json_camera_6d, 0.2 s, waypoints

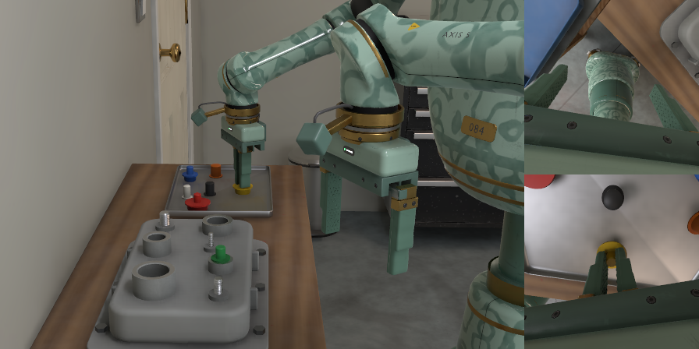R -39 10 1487, 0 95 32, -41 -30 86, 12. L 110 72 822, -1 95 33, -49 -29 82, 110. Base. Camera 525, 1 -95 -33
{"right": {"position": [-0.039, 0.010, 1.487], "rotation": [-0.911, 0.132, -0.391, -0.412, -0.297, 0.861], "gripper": 0.012}, "left": {"position": [0.110, 0.072, 0.822], "rotation": [-0.869, 0.153, -0.471, -0.495, -0.287, 0.820], "gripper": 0.110}, "base": [0.000, 0.000, 0.000]}

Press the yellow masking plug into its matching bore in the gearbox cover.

{"right": {"position": [-0.039, -0.003, 1.480], "rotation": [-0.911, 0.132, -0.391, -0.412, -0.298, 0.861], "gripper": 0.000}, "left": {"position": [0.109, 0.072, 0.822], "rotation": [-0.869, 0.153, -0.471, -0.495, -0.287, 0.820], "gripper": 0.110}, "base": [0.000, 0.000, 0.000]}
